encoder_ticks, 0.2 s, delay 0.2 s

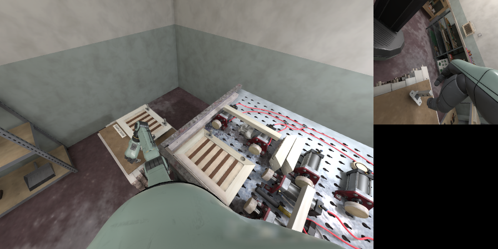R joints -13 36 51 40 -104 -148, 588 250 804, 16 37 -91, -91 41 1, 24, tips 20 27 149, 20 86 150, 8 52 89, -14 48 79. Torso joints 675. Base. Head -15 50. Camera 104 -20 1650, 62 -17 -77, -26 -97 0
1906,2453,2625,2501,863,369,24,20,27,149,20,86,150,8,52,89,-14,48,79,675,0,0,2048,1877,2618

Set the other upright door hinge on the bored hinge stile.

1901,2485,2503,2491,937,315,17,20,32,149,20,82,150,8,53,90,-14,49,79,675,0,0,2048,1877,2618
